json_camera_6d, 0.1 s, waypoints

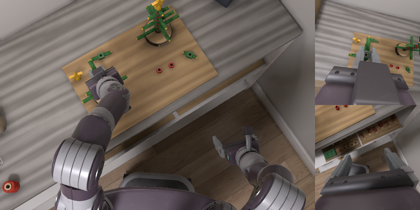R 241 104 1202, -17 -38 91, 96 -28 7, 94. L -189 -102 1139, -38 -40 84, 84 -52 13, 21. Base. Camera 2163, 1 -22 -97
{"right": {"position": [0.241, 0.104, 1.202], "rotation": [-0.228, -0.883, -0.409, 0.958, -0.279, 0.067], "gripper": 0.094}, "left": {"position": [-0.189, -0.102, 1.139], "rotation": [-0.381, -0.754, -0.534, 0.845, -0.519, 0.130], "gripper": 0.021}, "base": [0.000, 0.000, 0.000]}

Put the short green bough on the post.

{"right": {"position": [0.240, 0.104, 1.201], "rotation": [-0.229, -0.883, -0.410, 0.958, -0.279, 0.066], "gripper": 0.094}, "left": {"position": [-0.189, -0.100, 1.149], "rotation": [-0.359, -0.767, -0.532, 0.863, -0.489, 0.122], "gripper": 0.000}, "base": [0.000, 0.000, 0.000]}
